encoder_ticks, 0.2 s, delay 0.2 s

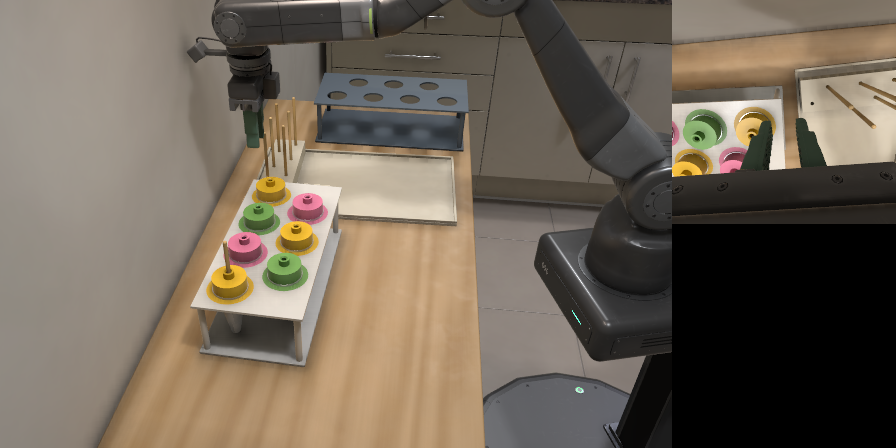R joints 14 50 45 0 85 2, 677 -225 185, 0 1 -100, -29 -96 -1, 24. Torso joints 451. Base. Camera 695 778 737, -12 -79 -60, -99 16 -1
2213,2614,2555,2052,3021,2075,24,451,0,0,2048

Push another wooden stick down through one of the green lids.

2288,2643,2513,2050,3033,2001,24,451,0,0,2048
